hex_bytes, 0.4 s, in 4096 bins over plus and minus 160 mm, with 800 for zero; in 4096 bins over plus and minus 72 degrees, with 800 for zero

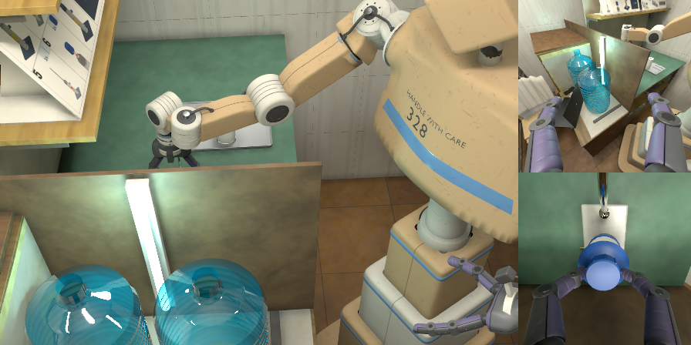R -244 1280 1125, -1 100 0, 100 1 0, 46, tips 0 -33 146, 0 29 146. L 271 985 599, -78 41 48, 52 -1 85, 126, tips 0 75 146, 0 -74 147. Base. Camera 1463, -2 75 66, 100 3 0

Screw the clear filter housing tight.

7FD8037FE80080080070880072380E8008F881C7FD7FB7FE800800800000800800800800800800800800800
